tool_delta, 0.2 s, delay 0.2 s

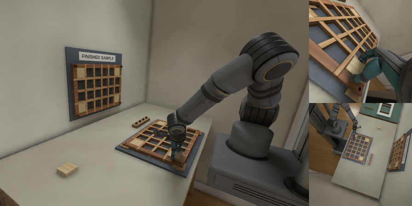R 129 393 596, -1 100 0, 43 0 90, 47, tips 13 8 104, 20 69 106, 5 68 106. Base. Camera 1236, 2 27 96, 100 -9 0

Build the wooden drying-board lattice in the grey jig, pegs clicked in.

R503497489500500498511t500495500i500506500m500507500 B500500500
